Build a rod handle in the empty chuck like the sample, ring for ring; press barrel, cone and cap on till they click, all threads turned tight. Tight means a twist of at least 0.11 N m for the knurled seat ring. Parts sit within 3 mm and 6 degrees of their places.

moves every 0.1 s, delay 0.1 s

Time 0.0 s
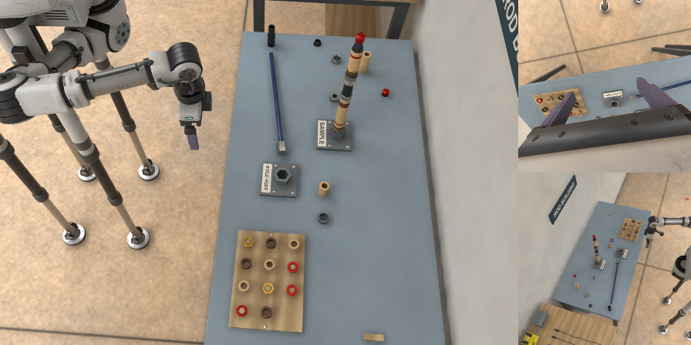C560 R459749423500600501503499600110e371699407

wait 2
R503500499499500499500
R507500497498500497500
R513499495497500494500
R518499493495500492500
R523497491493500489500
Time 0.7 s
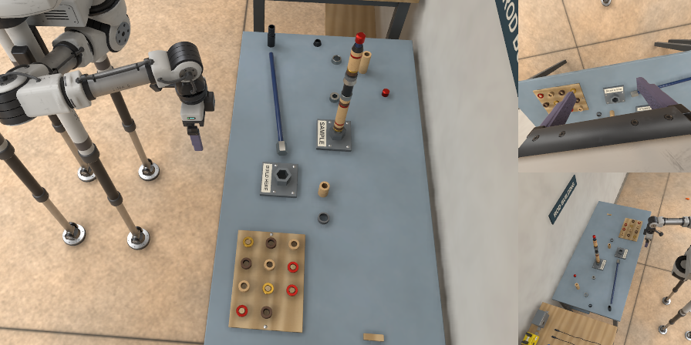C560 R465749421509600495503504600110e372699407

R528495490492500487500
R533492489492499485500e504502498
R538489489491498482500e505502498
R542484488489497480500e505504497
R546478490488496477500e506505497
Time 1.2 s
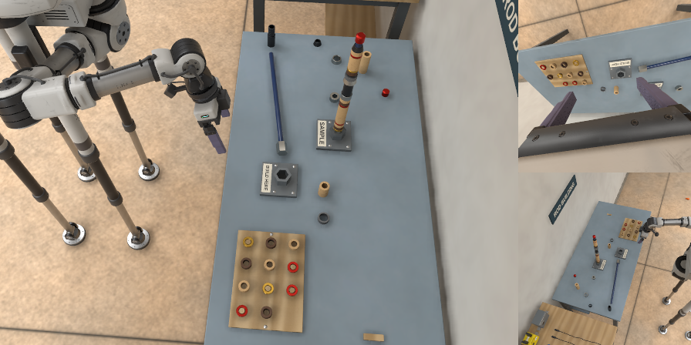C560 R483743415537591480504520598110e374701405

R549472492488495475500e507507496
R551465496487494473500e508507496
R551458500487492472500e509509495
R550451507486489470500e509508496
R547444514485487469500e509510495
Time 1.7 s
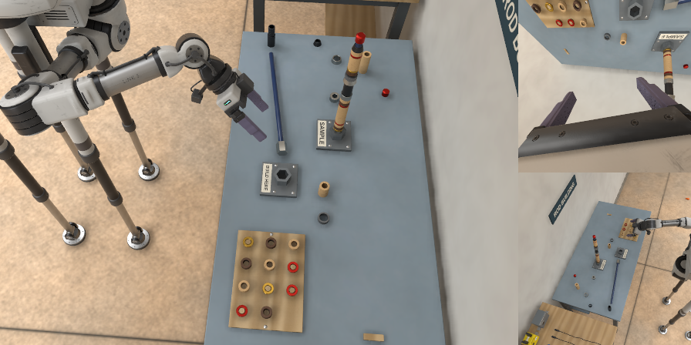C560 R506726414573562471505537593110e379704403

R543438523484485468500e510509495
R537434532484483468500e511510495
R529433541483480468500e512510496
R520433551482477469500e512511496
R511436560481475471500e514510496
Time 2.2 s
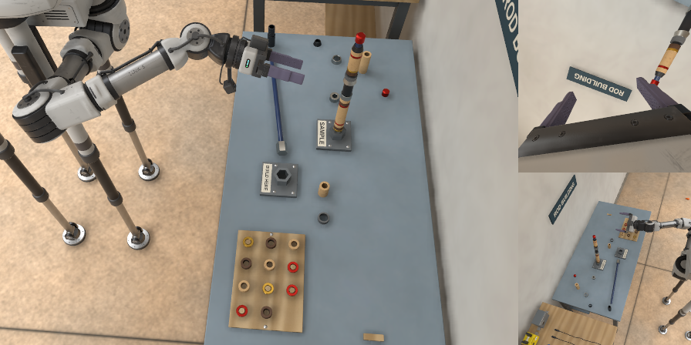C560 R524691433600504492504562578110e385708401

R502443569479474472500e516509496
R493453576477472474500e518508497
R485466582475470477500e518505498
R478480584473470481500e519505498
R474496583470470484500e521503499
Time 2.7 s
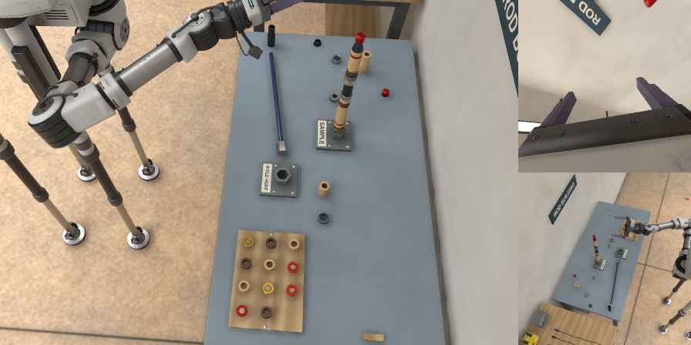C560 R518673472586475545502588547110e393710400

R471511579468471487500e521502499
R470527571466473490500e521500500
R471540560464476493500e521499501
R475550548463479495500e521499501
R480557534462483497500e522498503
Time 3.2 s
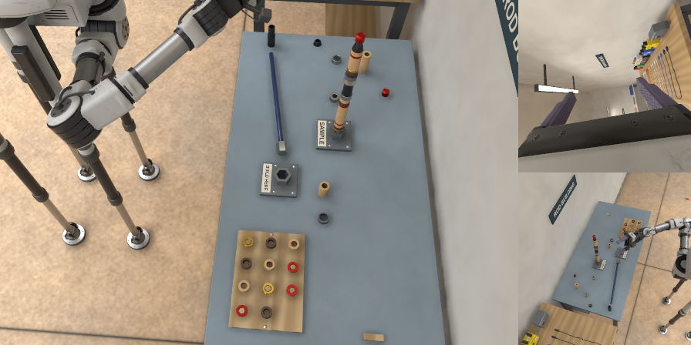C560 R505690503556506583506599489110e403709400

R486560520462487499500e521498503
R492559506462491500500e519497503
R498556494463495500500e518497503
R503551484464498499500e517496504
R508545476465501499500e517496504
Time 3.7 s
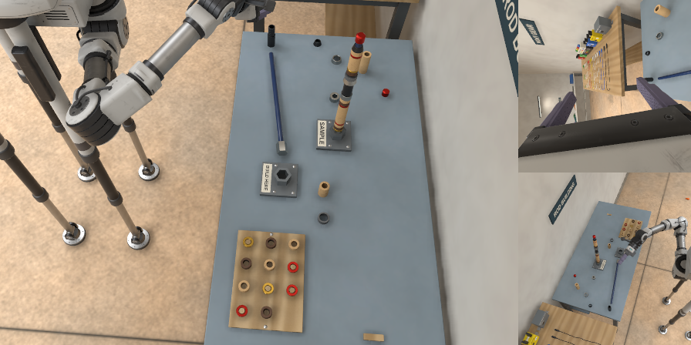C560 R503716503546552572510577437110e412709401

R512537471467504499500e516495504
R515528467470507498500e515495504
R516520464472509497500e513495504
R515513464475510496500e512497504
R515507465477510496500e512497504
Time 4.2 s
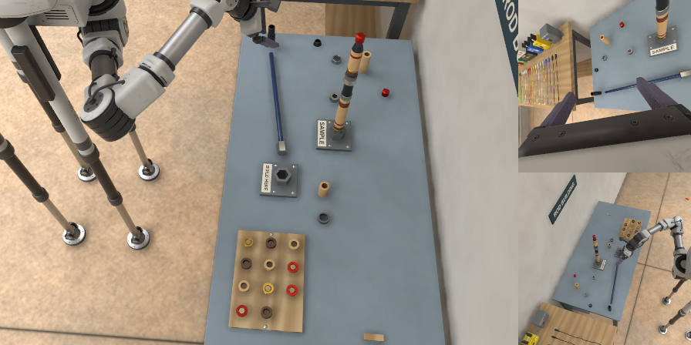C560 R509729486554578532503536407110e420707403

R514502468480510496500e512497504
R512498470483510496500e509497503
R510496474486509495500e507498503
R508494477488509495500e506498503
R506494481490508496500e505498502
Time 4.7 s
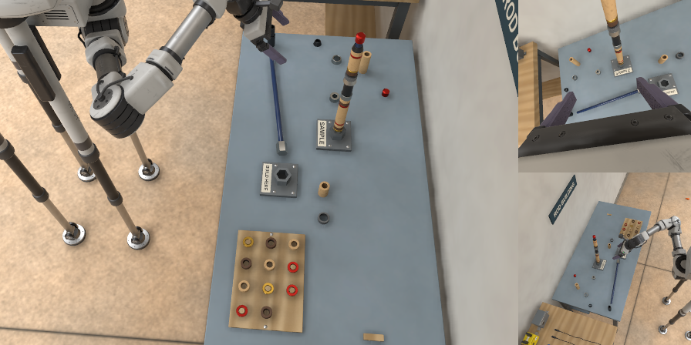C560 R515728472563578500489509401110e424706405

R505495485492506497500e505499502
R504495489494504498500e505499502
R502497493496503499500e503499501
R501498497498502499500
R500500499
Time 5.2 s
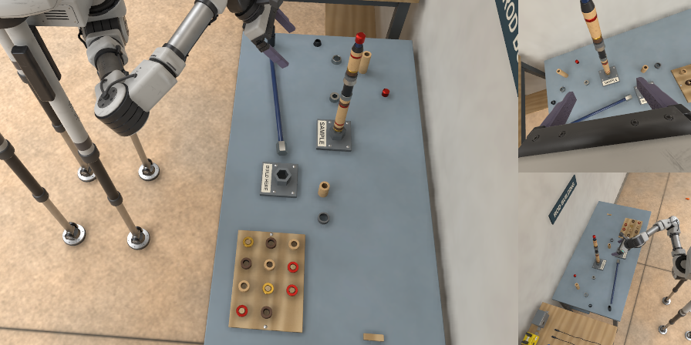C560 R517726467565575488481500402110e426706405

hold
hold
R500504500500496502460
R501509500501492505460
R501518499501486510460
R502525500500481513500
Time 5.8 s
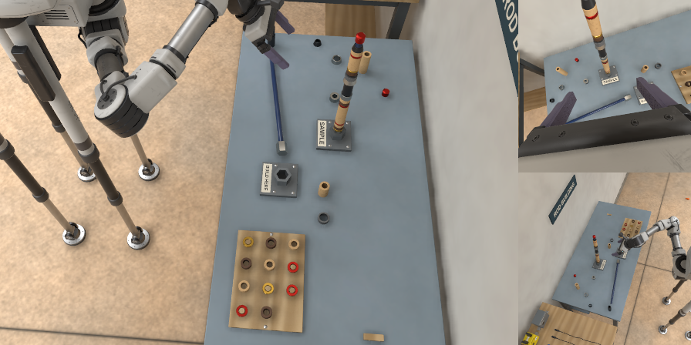C560 R517729467562578492488500401110e426709404

R502530500499477516500
R502532500498475518460
R501534500496474518463
R501534501495473517500
R500534500493473517500
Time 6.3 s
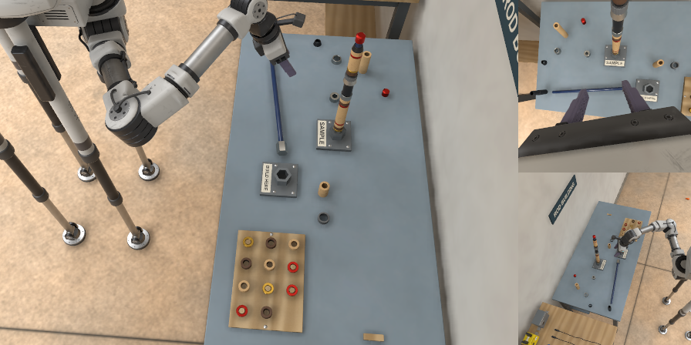C560 R517746467533594511535499406046e432717405

R500534500491474516500
R500534500489474515500
R500533501488473514500
R500533500487473513500
R500534500486474512500e527503517
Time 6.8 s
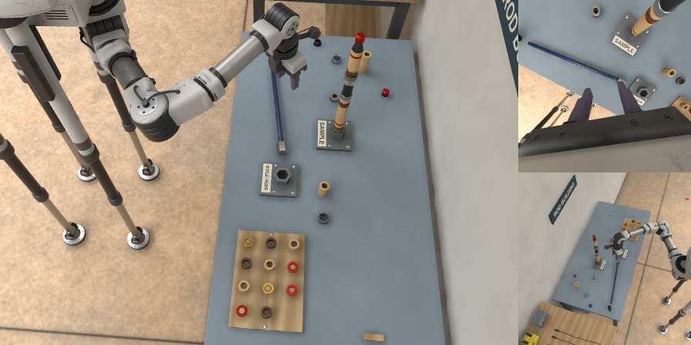C560 R517763467502600502573500432046e445718412

R499534500485474511500e525495518
R499534500484473509500e522484519
R499533499483473507500
R498533499482474506500
R498533499482474504500
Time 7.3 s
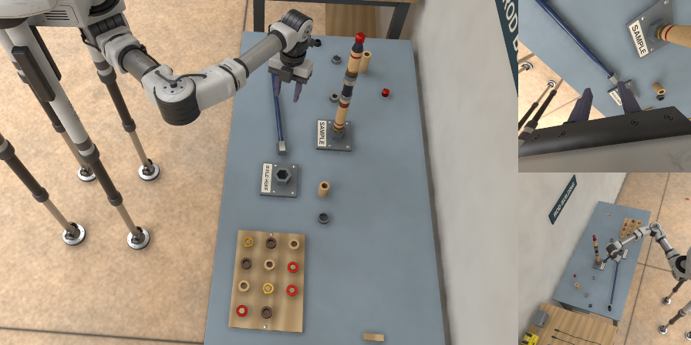C560 R516780466492596473596500472046e456714421

R499532498483475502500
R499532498485479501500
R500531499489484500500
R500527500493491500500
R500520500497496500500
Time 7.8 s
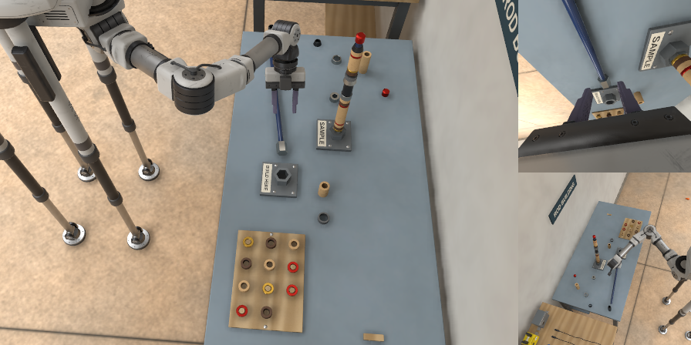C560 R516795466502587451600500504046e463716426

R500511500
R500505500
hold
R500500500
hold
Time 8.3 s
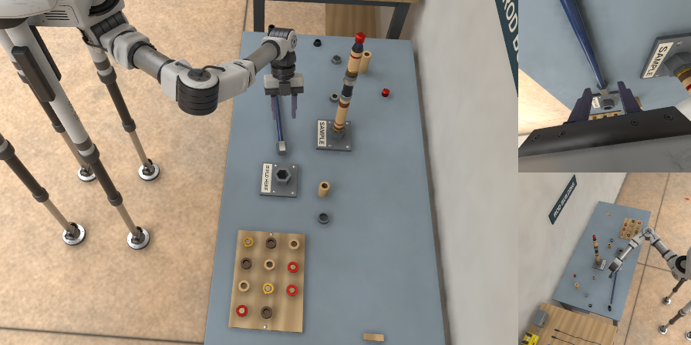C560 R516799465503587450600500506046e463718427

hold
R498505501
R496511503
R493517505
R492520506
R493522505
R495520504e503515502
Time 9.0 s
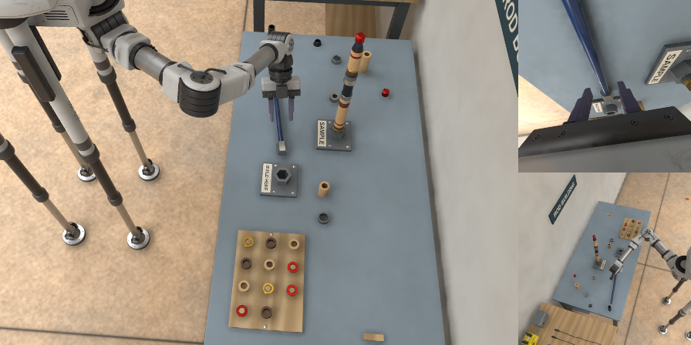C560 R513807468503587450600500506046e465722428

R497517502
R498514501
R500508500
hold
hold
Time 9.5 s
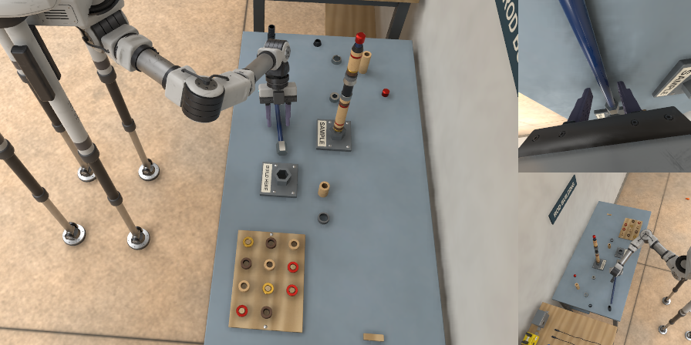C560 R512812468503587450600500506046e465726428

hold
R500501500
R500503500
R500505500
R500505500
R500505500
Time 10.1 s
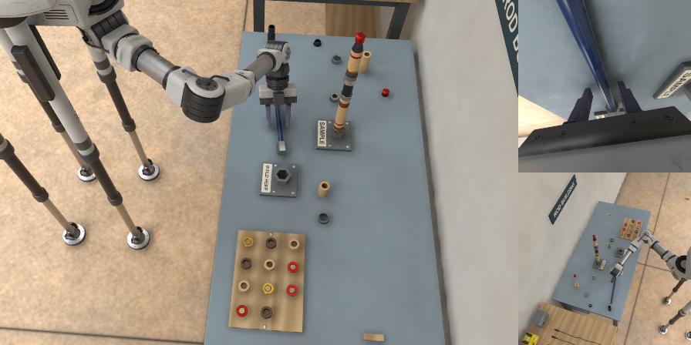C560 R512814468503587450600500506046e465727428

R500505500
R500500500
hold
hold
hold
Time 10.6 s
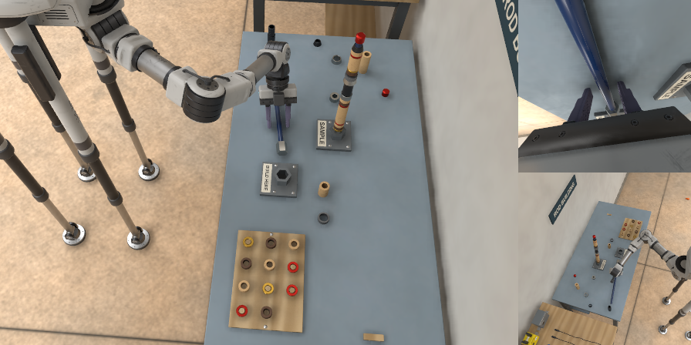C560 R512814468503587450600500506046e466727428

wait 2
R500499500
R500498500500500500460
R501498500500500500460
R501499500500500500460
hold
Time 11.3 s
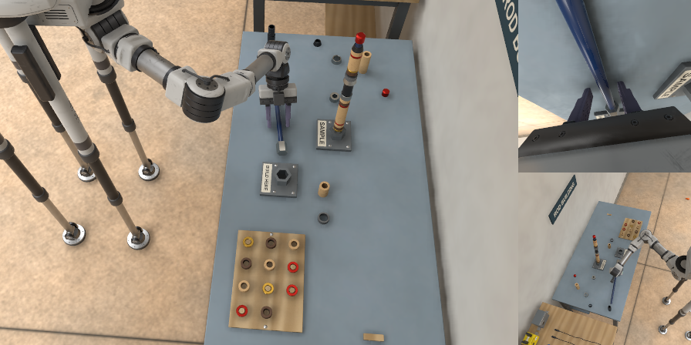C560 R512813468503587450600500506046e466727428

hold
R499500500500500500467
hold
R500500500
hold
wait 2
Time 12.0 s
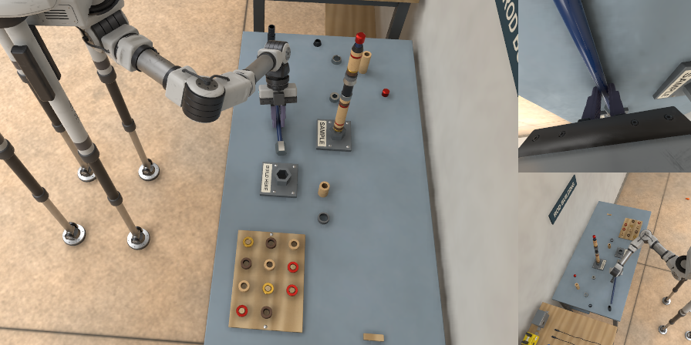C560 R512813468503587450600500506015e466727428

R500494500
R500487500
R499476500
R498470498501501500500
R496471492504502500500
R492477483508504500500
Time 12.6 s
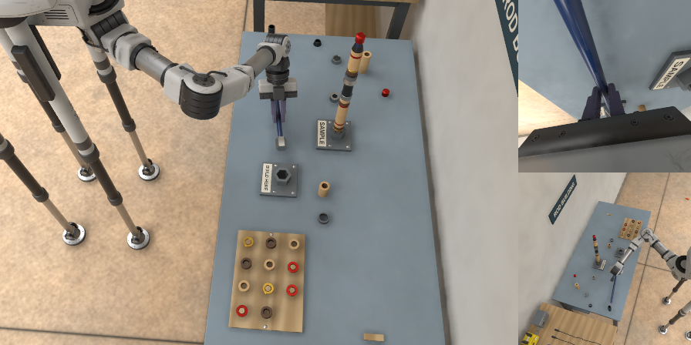C560 R512804468503587451600500505015e463720426

R487486471513507500500
R483492462517510500500
R480496456520512500500e438510457
R480497455520512499500
R481497456519511498500
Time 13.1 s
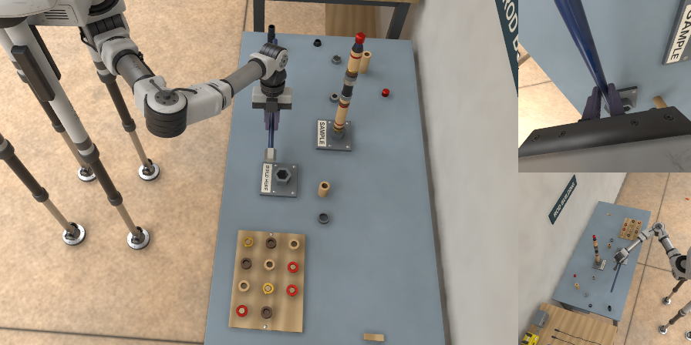C560 R504798452497597476599500490015e436721407

R482497460517510497500
R486497470513508497500
R491498480509505498500
R496499491
R499500496501501500500
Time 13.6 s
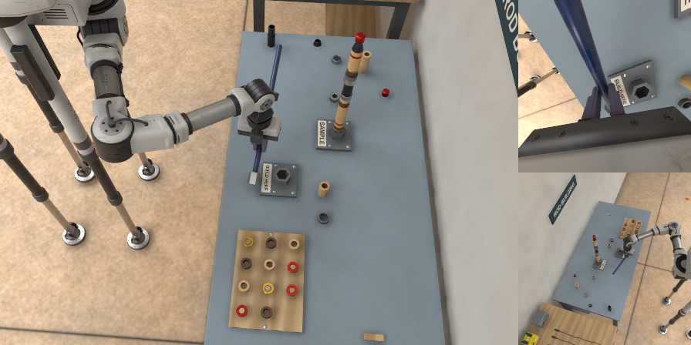C560 R497797436500600500597500476015e416725400

hold
hold
hold
R500500501501500500500 B499498500
B496492500
B492483500
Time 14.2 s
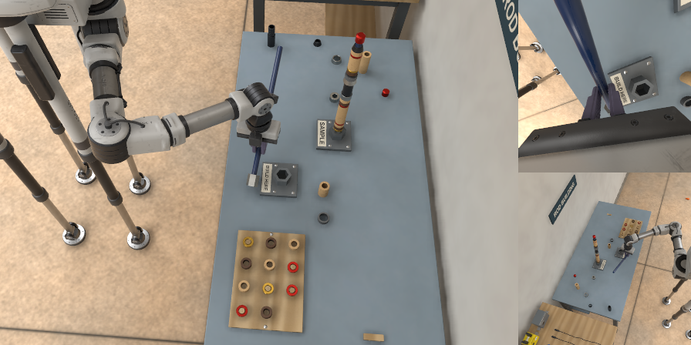C560 R497797435500600500597500476015e415725399

B489473500
B486466500
B484462500
B483461500
B483463500
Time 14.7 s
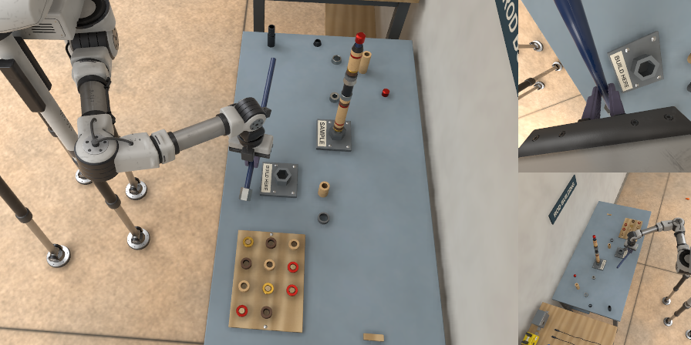C560 R490797421500600500597500476015e408725383

B485467500
B488473500
B492481500
B496491500
hold
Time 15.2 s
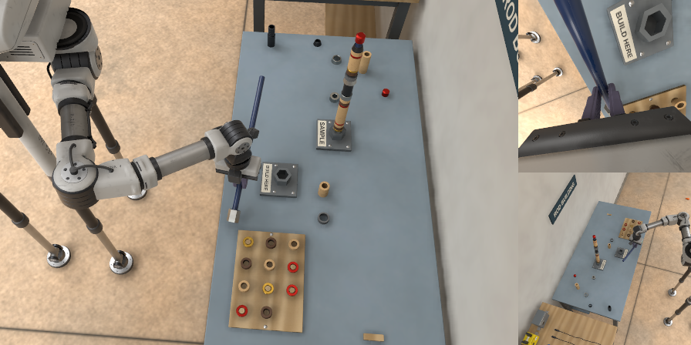C560 R483797407500600500597500476015e402725370

hold
hold
hold
hold
hold
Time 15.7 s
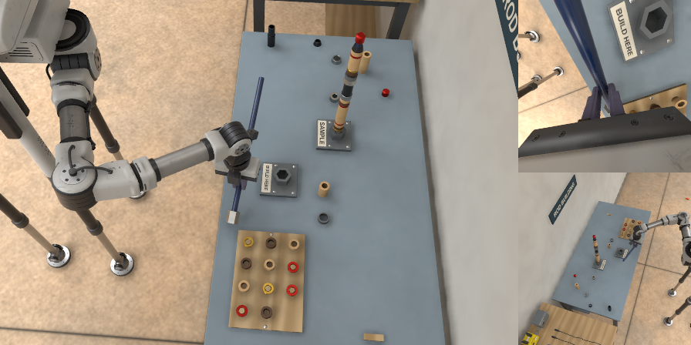C560 R483797407500600500597500476015e402725371

R502498498503502499500
R504495496506505498500
R506492494510509497500
R509489491513511496500
R511487488516514494500
R512485488517515492500
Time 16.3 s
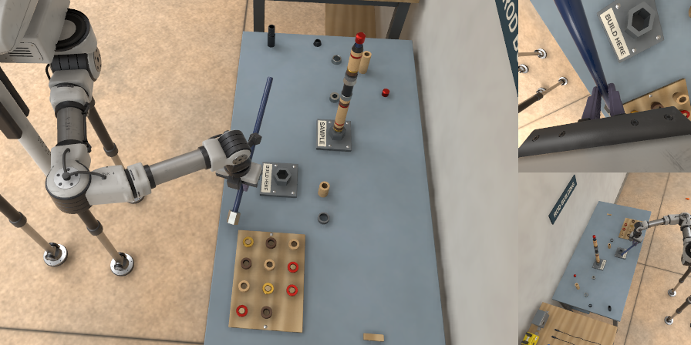C560 R487793404507598517592500461015e396730370

R512485488517516491500
R511486488517516490500
R511486487516516489500
R511486487516516488500
R511486487515515488500
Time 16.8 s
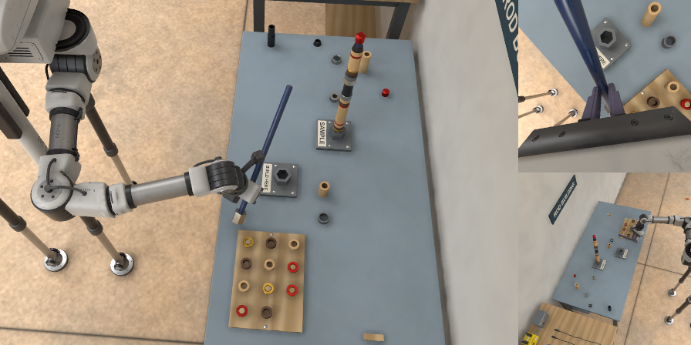C560 R492787398529588537579499439015e384741370

R511486487514515487500
R511485487513516486500
R511486487513516485500
R510486488512515485500
R510487488511515485500
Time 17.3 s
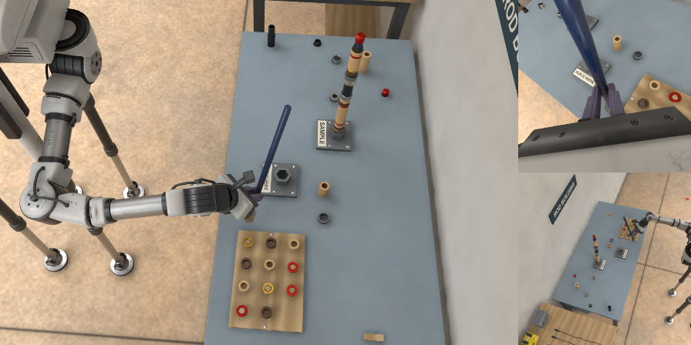C560 R498780392559567544560500420015e373755374

R508490492509513486500
R507495498506511488500
R506504508504507493500
R505510518502504496500
R503513520
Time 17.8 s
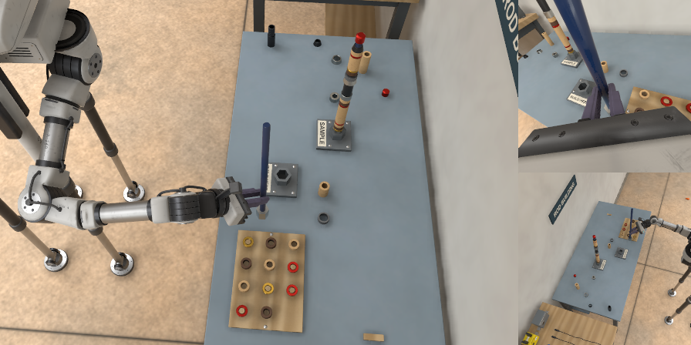C560 R502777391578549538544500410015e368765379

R501511517
R500506510
R500503504
hold
hold
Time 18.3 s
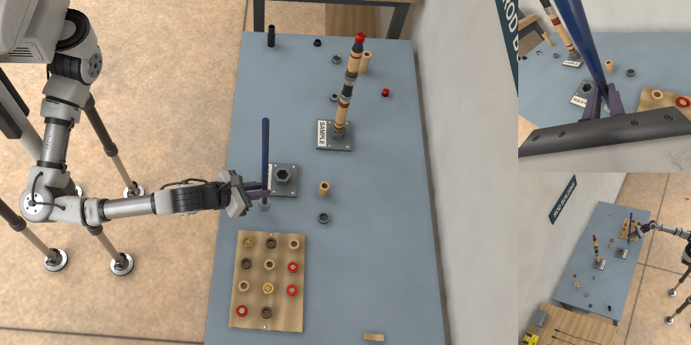C560 R503781397579549537543500410015e367767380

hold
R503500505
R506500513500500499500
R512501525501500498500
R517501534501500498500
R520502541501500498500e521508501
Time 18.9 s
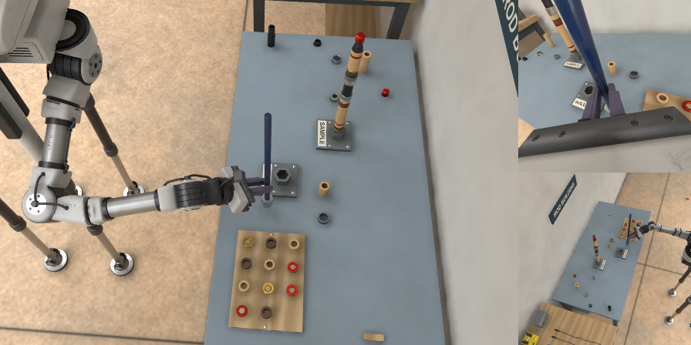C560 R506782404580547538543500410015e371768380

R521502543501500497500
R518503538
R514504531502500498500
R508508524
R505510512
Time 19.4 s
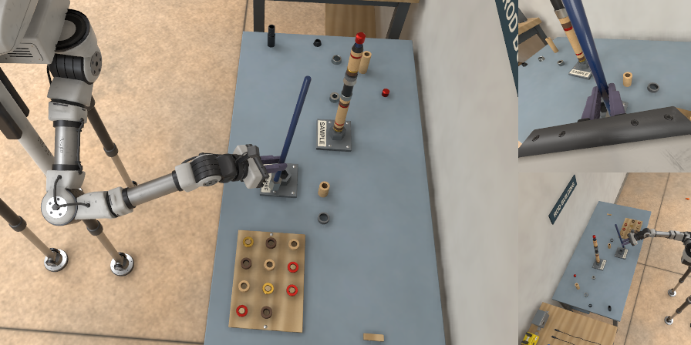C560 R515783421581544537542499409016e381772381

R502507503
hold
hold
R501501500
R501503500
R501505500
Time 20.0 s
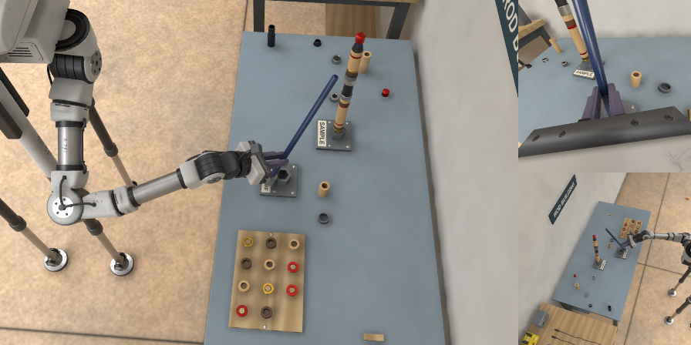C560 R515786423581544538543500410015e381773382

R501506499
R501506499
R501506499
R501506500
R501508500
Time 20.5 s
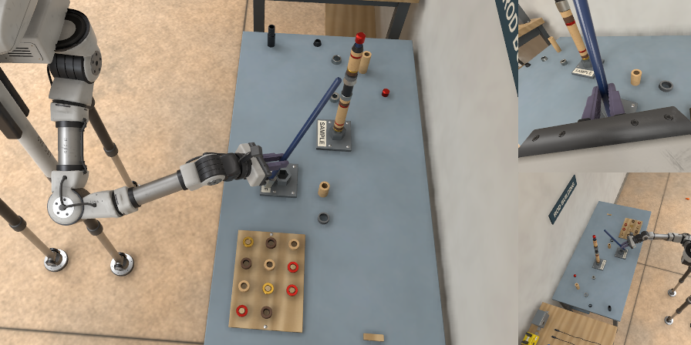C560 R515787423581544538543500410015e380774382

R500510499
R500500499
hold
hold
hold
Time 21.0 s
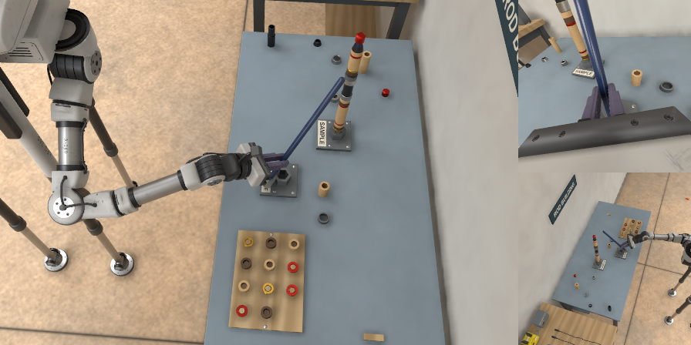C560 R516788423581544538543500410015e381775382

hold
hold
R500502500
R500503500
hold
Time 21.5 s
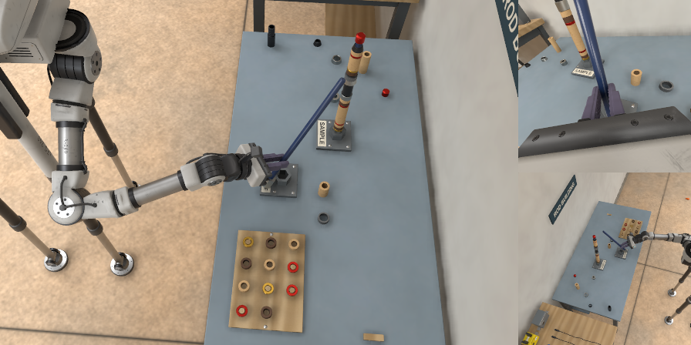C560 R516788423582543538543500410015e380775382

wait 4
R500500500
R500498500
R502497501500499500500
R503496502
R503498502
hold
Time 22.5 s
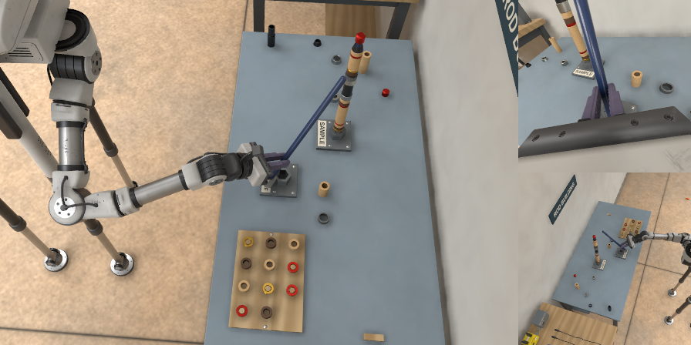C560 R516787424581544539543500410015e382774382

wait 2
R500501500
R500503500
R500505500
R500506500
R501506500
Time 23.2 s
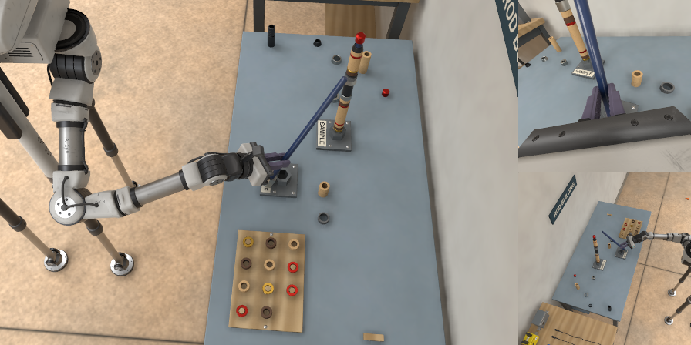C560 R516788424581544539543500410015e381774382

R501507500
R501509500
R500500500
hold
hold
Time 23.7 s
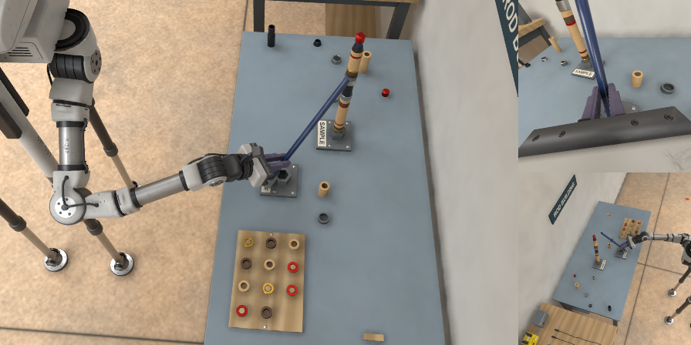C560 R516788424581543539543500410015e381774382

hold
hold
hold
R500501500
R500503500
hold
